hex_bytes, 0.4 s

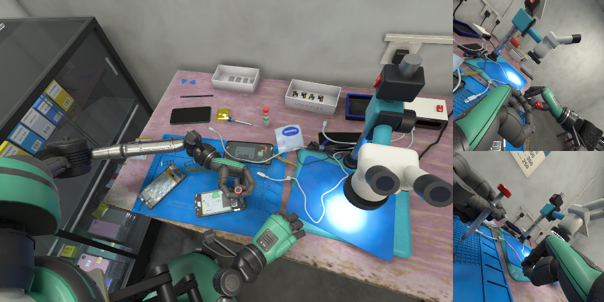R 61 645 171, 49 79 37, 56 -61 56, 0, tips 13 40 123, 21 48 125, 4 50 125, -12 51 122, -28 53 109. L -53 600 220, 17 15 -98, -98 -2 -17, 0, tips 18 -38 106, 19 -54 107, 7 -45 63, -10 -43 56, -22 -41 51. Camera 694, -13 84 52, 99 15 0

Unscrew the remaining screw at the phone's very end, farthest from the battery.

800800800800800800FF78008008008008008008008008008008008008008008008008327FB4707EC87AFFF800800800800800800800800800800800800800800800
